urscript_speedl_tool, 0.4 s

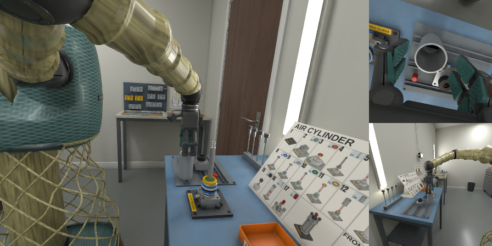R 25 242 618, 0 100 0, -13 0 99, 77. Base. Camera 376, 1 22 97, 100 -6 0

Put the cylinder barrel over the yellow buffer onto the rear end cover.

speedl(in_tool([0.001, 0.001, 0.047, 0.00, 0.00, 0.00]), a=5)
rq_move(79)
set_base([0.000, 0.000, 0.000])
